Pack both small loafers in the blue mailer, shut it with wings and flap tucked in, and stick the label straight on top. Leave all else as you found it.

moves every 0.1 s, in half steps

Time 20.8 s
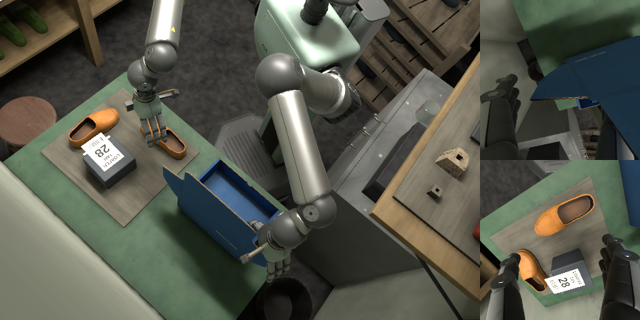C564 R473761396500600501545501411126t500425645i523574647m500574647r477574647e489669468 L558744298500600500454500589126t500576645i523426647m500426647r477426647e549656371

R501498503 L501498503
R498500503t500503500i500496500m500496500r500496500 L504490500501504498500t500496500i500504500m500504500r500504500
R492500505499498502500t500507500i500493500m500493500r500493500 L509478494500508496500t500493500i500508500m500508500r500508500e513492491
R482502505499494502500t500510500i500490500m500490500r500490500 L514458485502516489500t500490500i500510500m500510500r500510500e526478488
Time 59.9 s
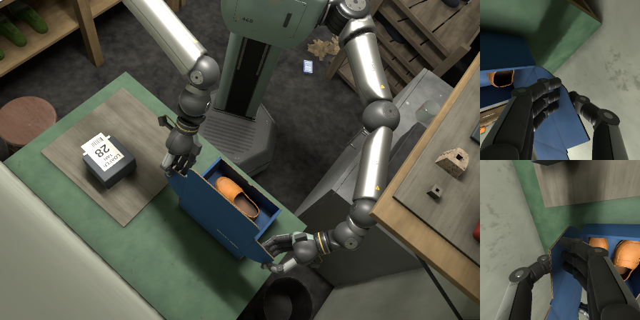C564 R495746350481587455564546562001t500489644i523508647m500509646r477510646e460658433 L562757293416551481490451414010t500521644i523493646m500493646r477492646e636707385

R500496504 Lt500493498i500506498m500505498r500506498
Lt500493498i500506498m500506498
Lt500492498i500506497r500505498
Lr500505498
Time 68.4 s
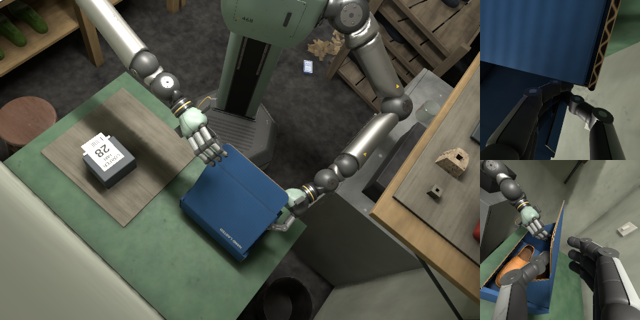C564 R526734359567527431466430438026t500477645i523521647m500521647r477521647e424693460 L565769322418519446557514419000t500512643i523511641m500498647r477498646e675741418

R502498497475490527500
R500494500474490526500
R500494500474492526500
R500496500474492526500
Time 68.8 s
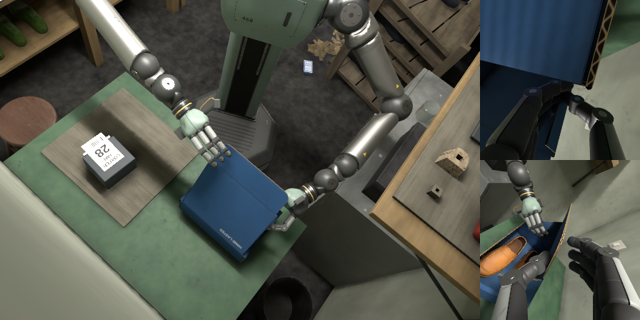C564 R527734358567527431485414452027t500477645i523521647m500521647r477521647e425693459 L565769322418519446557513419000t500512643i523511641m500498647r477498646e675741418

R502498504474492526500e503490495
R504500505473494528500
R506502506473498528500t500502500
R506506509474500526500
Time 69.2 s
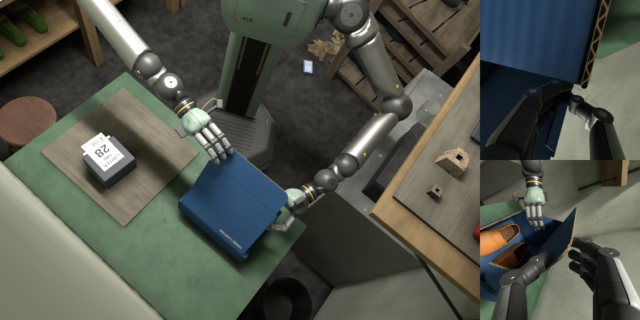C564 R527734359565526429505405470027t500476645i523522647m500521647r477521647e425692458 L565769322418519446557513419000t500512643i523511641m500498647r477498646e674741418

R508506510474500526500 Lm500519489r500516492
R509506508473502528500
R511508509474504529500t500503499i500498499
R511510509474504529500i500497499
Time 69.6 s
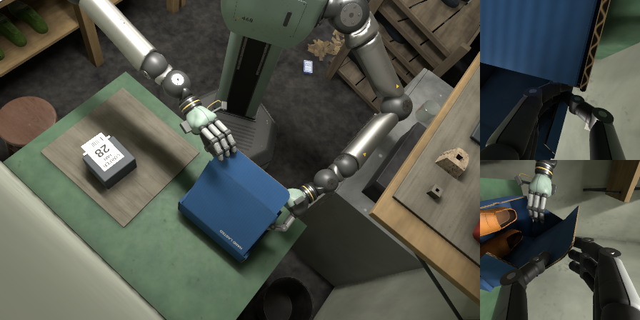C564 R529736361559524423524404489027t500476646i523523647m500521647r477521647e426693457 L565770322418519446557513419000t500512643i523511641m500498647r477499646e675741418

R511510509473506530500e511508479
R509510508475508531500i500496499
R509510508476508530500t500504498i500495499
R507512507475510531500t500505498i500494499
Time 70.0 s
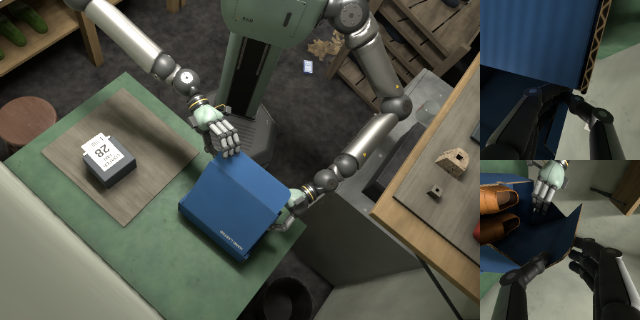C564 R530738362551520416544410505028t500475646i523524646m500521647r477521647e428696453 L565770322418519446557514419000t500513644i523511641m500498647r477499646e675741418

R507514507475510531500
R508514505474510529500i500493499
R507514504473510528500i500497500m500498500r500499500
R505514503474510529500t500507498m500496499r500497499e527548465
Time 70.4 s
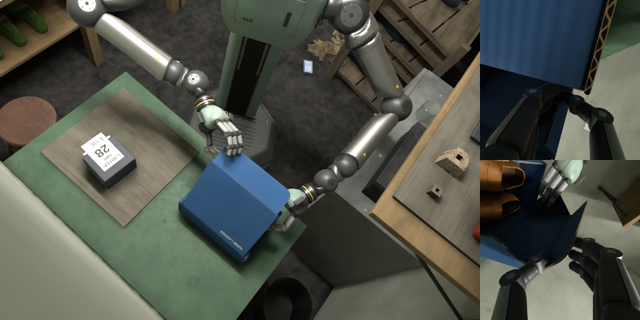C564 R532741363541513410562423517027t500476645i523524647m500521647r477521646e431706448 L565770322418519446557513419000t500513644i523511641m500498647r477499646e675741418

R502512504480508523500t500508498i500496499e525538469
R502508504486506515500t500507498
R501504503492504509500t500505499
Rt500503499i500495499
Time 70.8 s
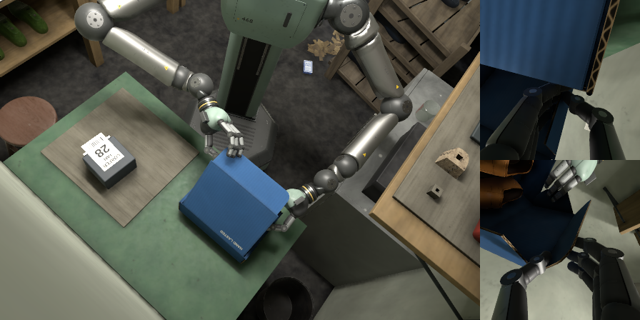C564 R532743363536508407571433522022t500477645i523526647m500517646r477519646e435711444 L565770322418519446557514419000t500513644i523511641m500498647r477499646e675741418

Ri500496499m500501500 Lt500484493m500520488
Rt500502499r500501500
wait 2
R499498502t500504499i500495500
Rt500505499i500493499m500499500r500499500 L502496501
Rt500505498
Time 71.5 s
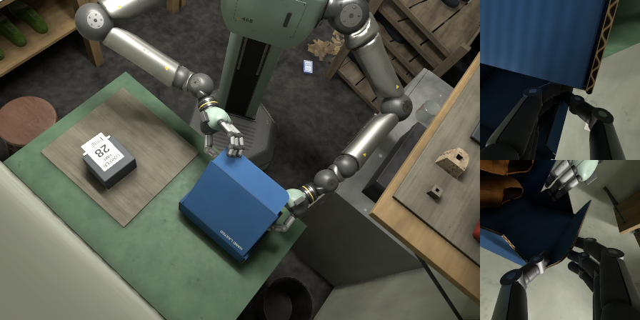C564 R532743363536507407571433522023t500477645i523526647m500518646r477519646e435712444 L565770322418519446557514419000t500513644i523511641m500498647r477499646e675741418

Ri500494499
Rt500504499i500495499
hold
R498498506501500498500t500502500i500498500
R496498514503500492500t500501500i500500501
R490498527507500485500t500499500i500501500m500501500r500501500
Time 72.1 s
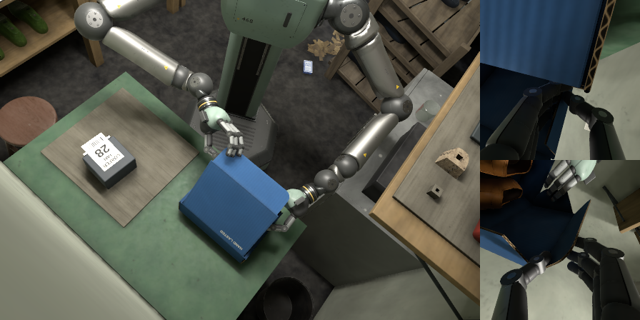C564 R532742364537507407569431522022t500477645i523528647m500517646r477518646e434712445 L565770322418519446557514419000t500513644i523511641m500498647r477499646e675741418

R483496541512500477500
R480494546515498474500t500498500i500499499m500502500r500502500
R481492540514494478500t500498500i500499499m500502500r500502500
R489484524513490491500t500494500i500503499m500506500r500506500
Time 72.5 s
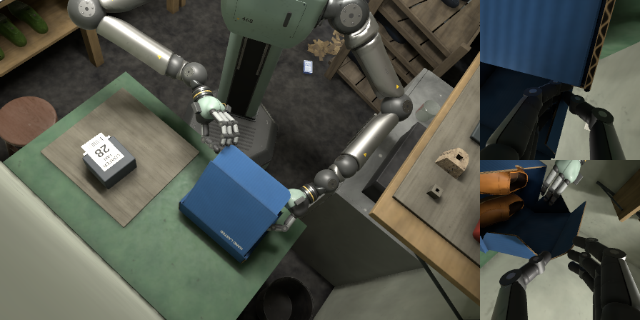C564 R528741372539511409556418514027t500476645i523529647m500520646r477520646e428710454 L565770322418519446557513419000t500513644i523511641m500498647r477499646e675741418

R500476504510486511500t500491500i500507500m500512500r500510501e476444534
R504470491506484523500t500489500i500510500m500514500r500513501e484434525
R504468483505484529500t500489500i500509500m500513500r500512501
R505468482506482532500
